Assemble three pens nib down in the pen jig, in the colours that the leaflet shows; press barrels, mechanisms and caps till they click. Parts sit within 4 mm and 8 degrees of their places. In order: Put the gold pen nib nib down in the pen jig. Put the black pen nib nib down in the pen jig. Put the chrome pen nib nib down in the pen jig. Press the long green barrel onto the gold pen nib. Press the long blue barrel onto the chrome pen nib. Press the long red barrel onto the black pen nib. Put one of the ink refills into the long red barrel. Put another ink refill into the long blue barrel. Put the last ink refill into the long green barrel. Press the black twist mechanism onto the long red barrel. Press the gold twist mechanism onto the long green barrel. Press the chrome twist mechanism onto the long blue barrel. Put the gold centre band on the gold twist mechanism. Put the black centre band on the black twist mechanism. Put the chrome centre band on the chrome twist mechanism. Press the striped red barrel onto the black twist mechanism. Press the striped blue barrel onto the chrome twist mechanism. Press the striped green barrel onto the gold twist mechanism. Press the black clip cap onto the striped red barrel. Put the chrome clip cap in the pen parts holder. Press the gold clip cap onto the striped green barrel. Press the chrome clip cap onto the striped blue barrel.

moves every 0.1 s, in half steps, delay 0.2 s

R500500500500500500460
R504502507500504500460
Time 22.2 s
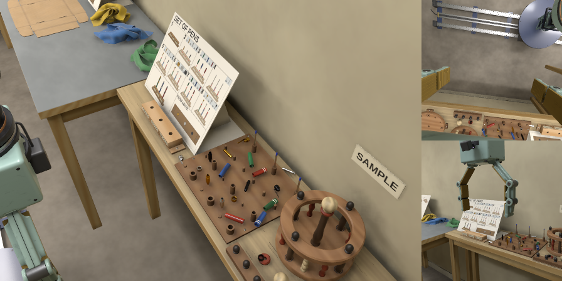C545 R428639324500600500450500587176e346479362

R513506519500512500460
R525512542500524500460
R538516570500536500460
R547520592500546500460
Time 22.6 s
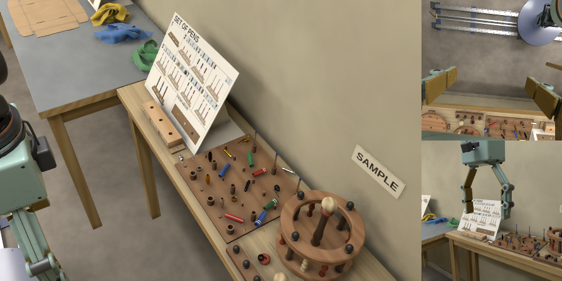C545 R431640328500600500459500591139e348479364

R552524601500550500460
R554528604501548497460
R556530606503546497460
R556536604503546497460
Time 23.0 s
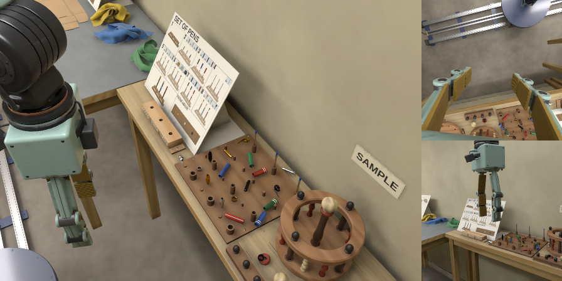C545 R441645348499600498493502600081e357482371

R559540601505542496460
R560546598505538496469
R561550594505538496500
R562554591506536498500
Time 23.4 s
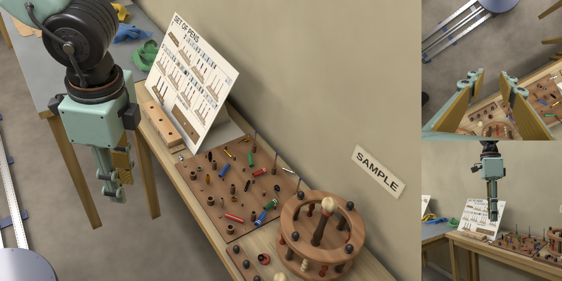C545 R454654369499600498525502597024e370487380

R564558586505532496500
R566562584503528497500
R566566579503526497500
R570570576504526494500
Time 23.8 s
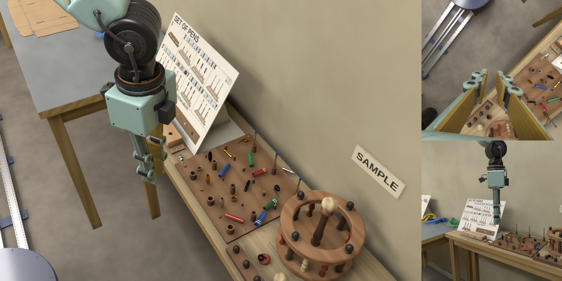C545 R467666388498600498548502588021e386497388

R570572572504524494500
R569574568503520495500
R570576563503518495500
R565572556503516495500
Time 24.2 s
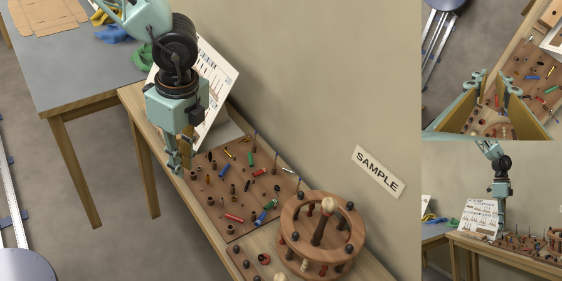C545 R482681403498600499563502578021e403510397

R557564544503512495500
R542548532503508495500
R528530520503506495500
R514514510
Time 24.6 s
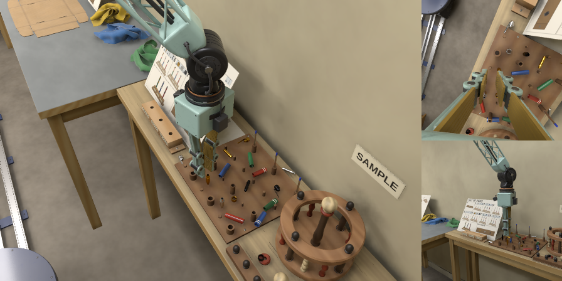C545 R493694413498600499570503571021e415523404

hold
hold
hold
R500502500502500499500
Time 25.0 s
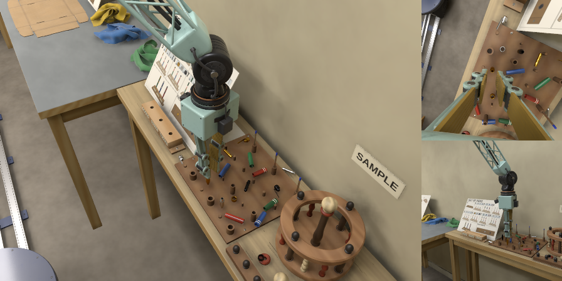C545 R495696415500600499571501570021e416525404

R500514500
R502528499
R502536499
R500534500
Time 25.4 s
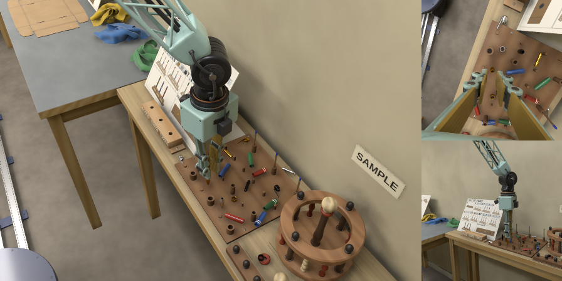C545 R495699415500600500571500570021e417526404

R500524500
R500512500
R500504500
hold
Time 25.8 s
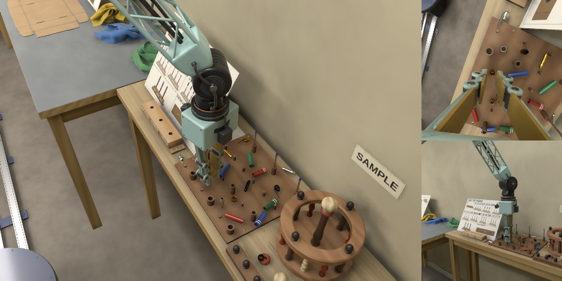C545 R495704415500600500571500570021e420530404

hold
R500500500500500500479
hold
hold
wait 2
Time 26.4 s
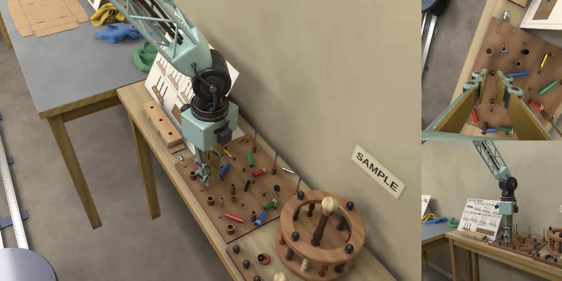C545 R495704415500600500571500570017e420530404

hold
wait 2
R500492500
R500482500
R500462500
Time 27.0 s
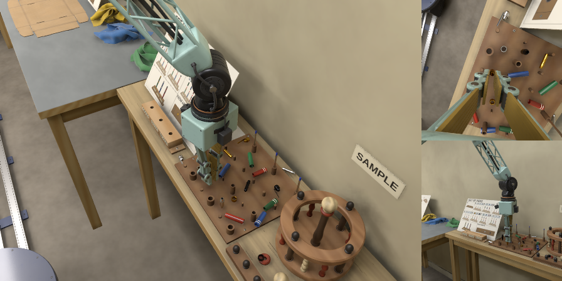C545 R495704415500600500571500570011e420529404

R497448505500496500500
R479438532500480500500
R462440563500462500500
R447450587498450501500
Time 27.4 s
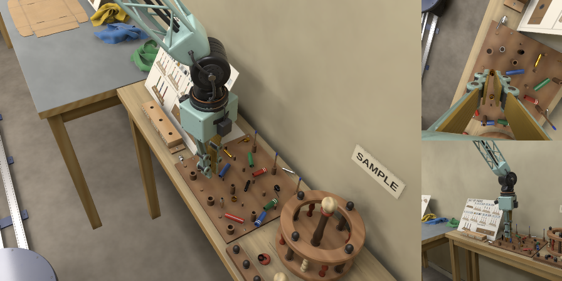C545 R494694417501600501567499575011e414523405

R440464598499446503500
R438476605499448504500
R436482606501448504500
R434490606501448504500
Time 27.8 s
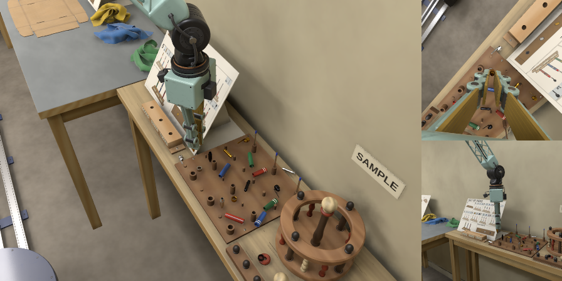C545 R482685437501600499534500594011e403514417

R434496606503450503500
R435500608503450503500
R435506608503450503500
R435510608501450504500
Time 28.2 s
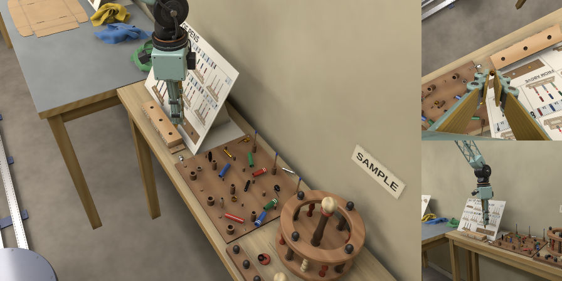C545 R468684460501600499497501600011e395511430

R436516606501448504500
R437526603503448503500
R439532601503448503500
R450540584503452503500
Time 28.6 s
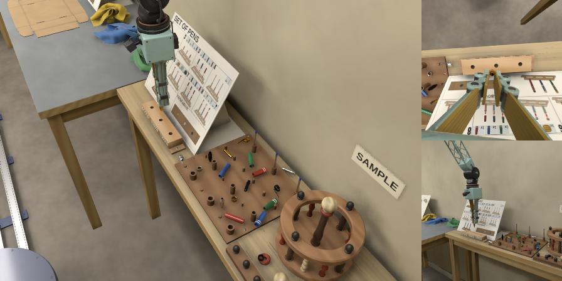C545 R455687482501600498460502592011e389512444

R462540563503462501500
R479534532504478501500
R493522511
R502510499
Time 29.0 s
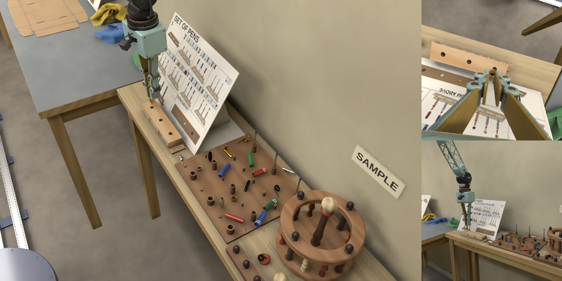C545 R446694496501600498436502577011e387517455

hold
hold
R500514500
R500526500
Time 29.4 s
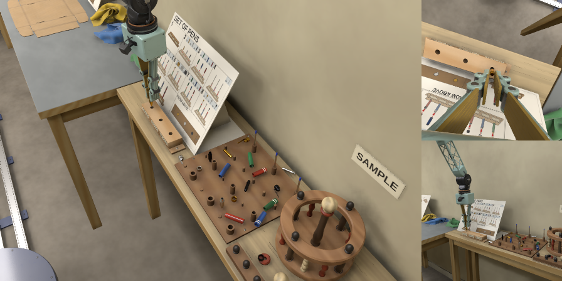C545 R447696496500600500436500577011e388517455

R500532500
R500524500
R500516500
R500508500
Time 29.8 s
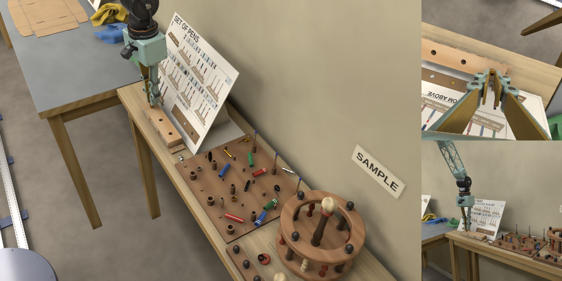C545 R446701496500600500436500577011e391520457

hold
hold
R500504500501500502500
R500508500
R500512500
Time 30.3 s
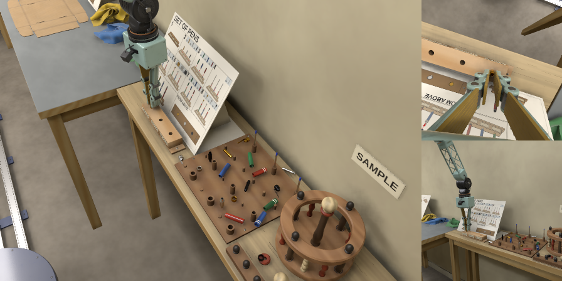C545 R446702496500600500436500577011e392521457

R500508500500500500510
R500504500500500500509
hold
hold
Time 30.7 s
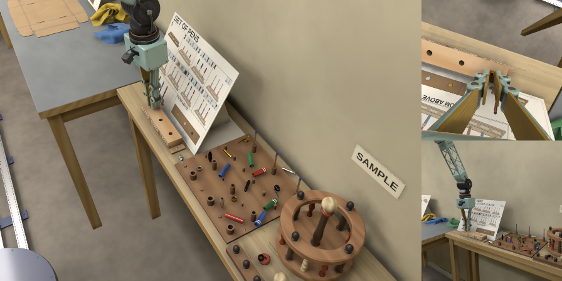C545 R447704496499600500436500577013e393522457

hold
hold
R500492500
R501482497
R508458487500498500500
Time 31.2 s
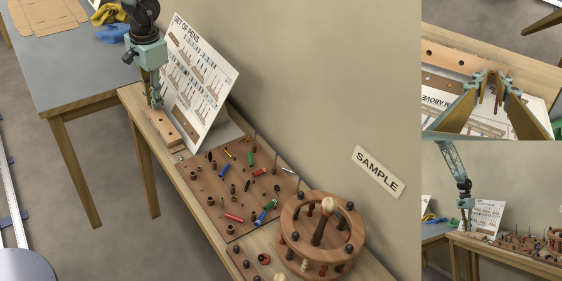C545 R447704496499600500436500577020e392522457

R520438472500494500500
R536430444500490500500
R549440420500486500500
R558458403500484500500
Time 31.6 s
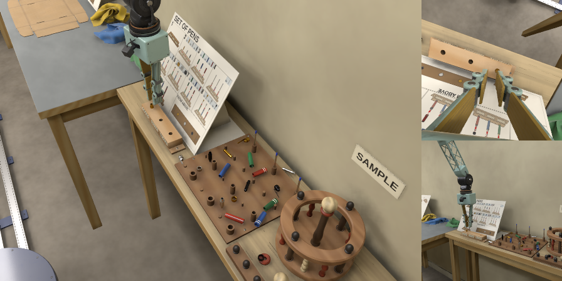C545 R451692490500600500433500574020e389515450

R561474398498486501500
R565490396498486501500
R569502397498484501500
R572512400497484499500
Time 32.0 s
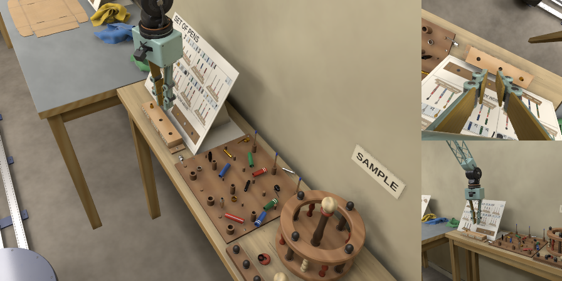C545 R463686469500600501425499566020e394512435

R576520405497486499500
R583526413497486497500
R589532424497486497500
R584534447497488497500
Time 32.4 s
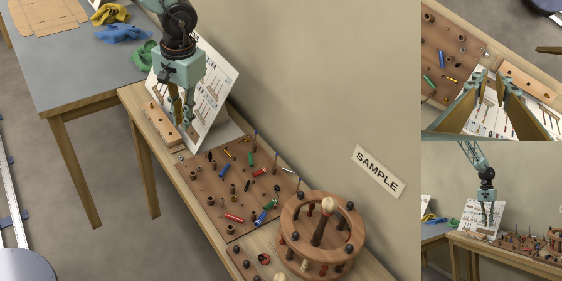C545 R479689449499600502418498557020e405517423

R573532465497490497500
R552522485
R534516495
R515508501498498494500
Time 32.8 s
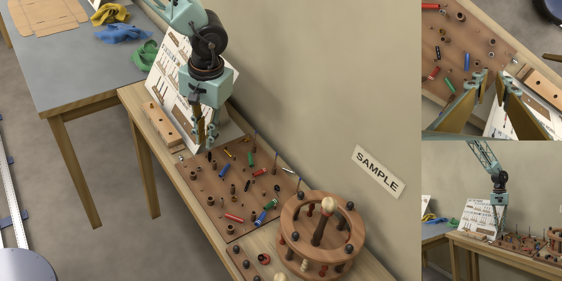C545 R494695440498600501414498551020e415527418

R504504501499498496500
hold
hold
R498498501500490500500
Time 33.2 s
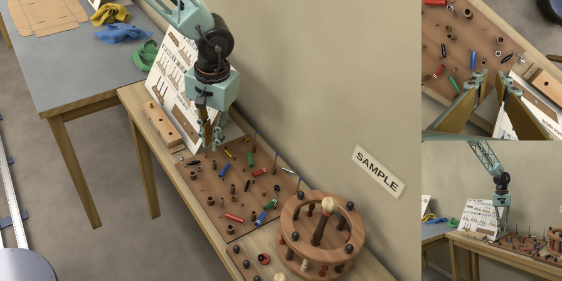C545 R496696440500600500413499550020e416528419

R496496499499476503500
R491494499498452507500
R485494499499432509500
R482494496501422510500
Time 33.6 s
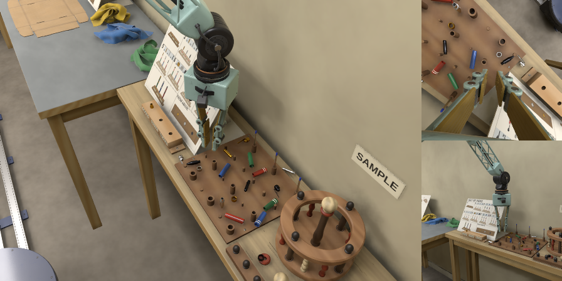C545 R495695440498600499406498533020e416528419

R479494494502420512500
R481500494503420514500
R480502496504422513500
R479504494507422515500
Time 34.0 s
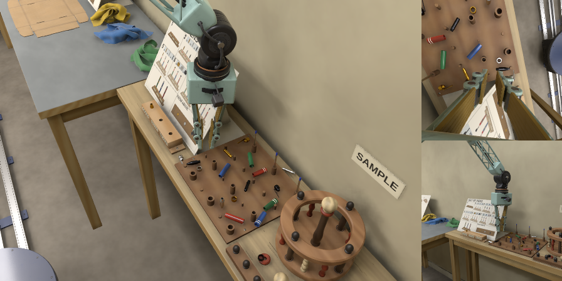C545 R491694439491600497404490475020e416529419

R477506495507420515500
R479512494509420516500
R480516496509420516500
R482518496511422515500
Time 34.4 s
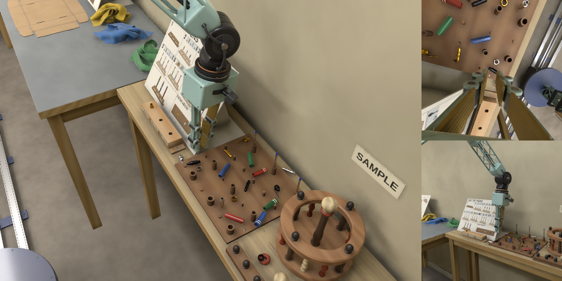C545 R487696438483598495436485425020e418531420

R482522496511428515500
R485522494513438513500
R489520497510454511500
R494514500506472506500
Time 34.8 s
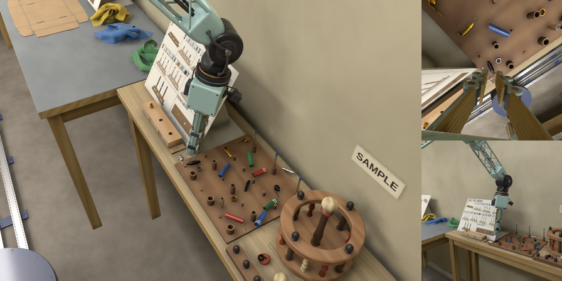C545 R483700437476597493485489402020e421535421

R498508501503488503500
hold
hold
hold
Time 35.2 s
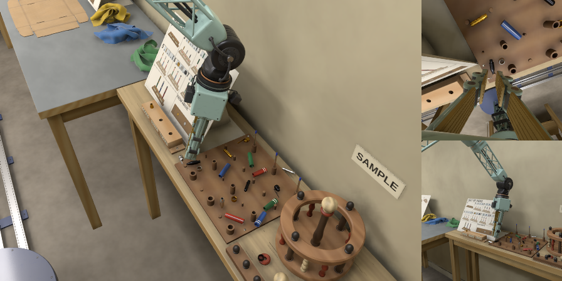C545 R482702437474596493498492400020e423538421

R497514499
R497528499
R496536499
R496534499
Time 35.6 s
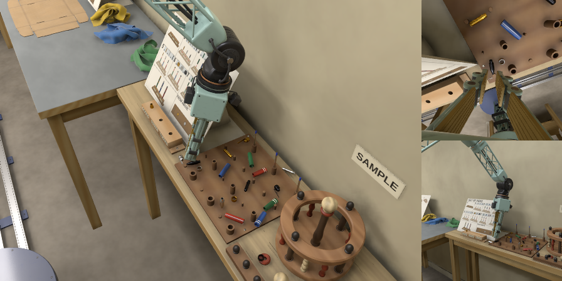C545 R482705436474596493498492400020e424539421

R497524499
R499514498
hold
R498502501
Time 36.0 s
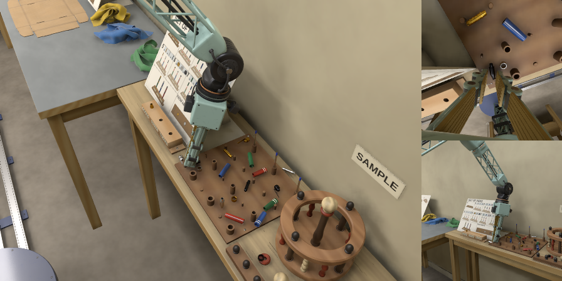C545 R481710436474596493498492400020e426542422

hold
R500500500500500500480
hold
hold
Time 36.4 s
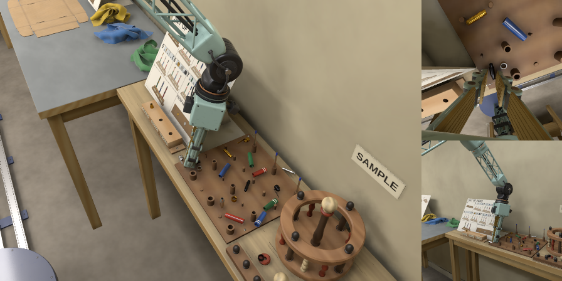C545 R481710436474596493498492400019e426542422

hold
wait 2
R500492500
R500480500
R500462500
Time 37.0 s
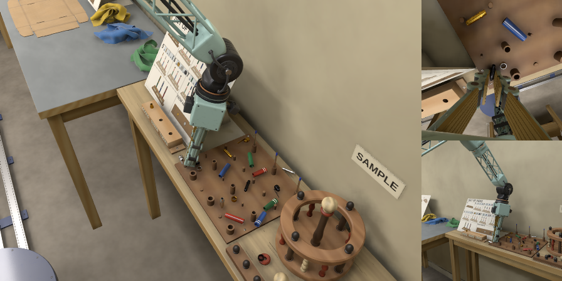C545 R481710436474596493498492400011e426542422

R498450501498504501500
R495450504499526509500
R492462507500552519500
R492472509501568527500
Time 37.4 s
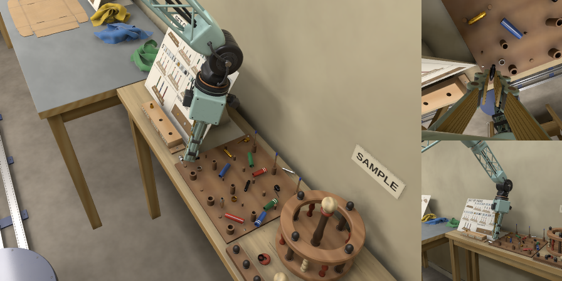C545 R481702436474596493495491401011e422536420

R491478509500574532500
R489482512498574532500
R487486511497574535500
R487486513495574535500
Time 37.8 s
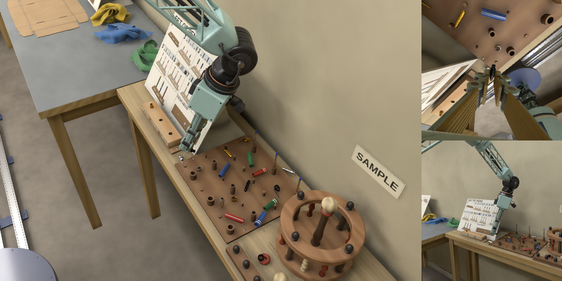C545 R479696438458591508450484415011e428542413

R487490513496574537500
R487490513494572540500
R487492513492572540500
R487494513491570543500
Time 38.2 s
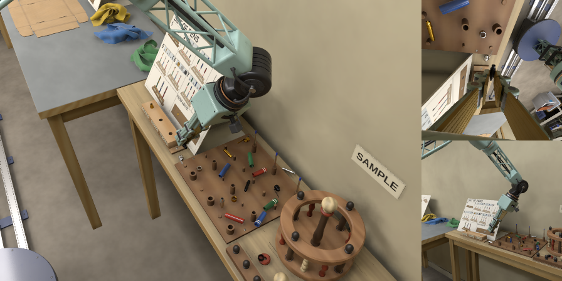C545 R476693441447580529420464452011e433548404

R487494513492570545500
R489496512490568547500
R487498513491566549500
R487500513492566551500
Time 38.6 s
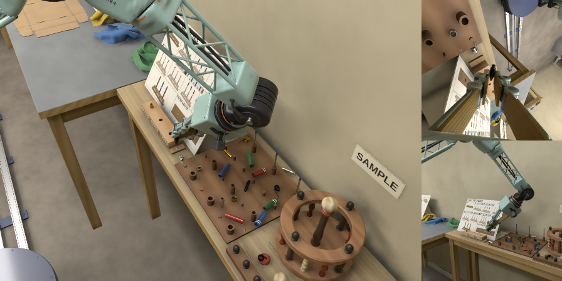C545 R473691444445567550422437498011e436552395

R487500513492564551500
R487500513490562554500
R487502513491560556500
R487504513494560557500
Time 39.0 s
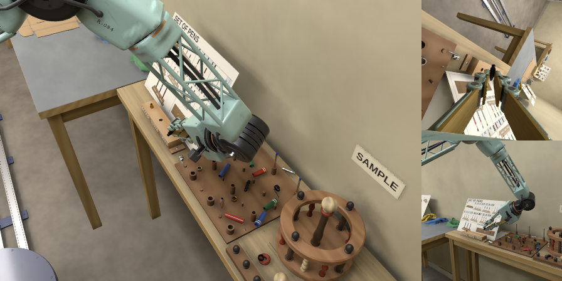C545 R470691447451552570458416533011e438555387

R489506512494560557500
R487506513494558559500
R487508511494556559500
R489510510497554560500
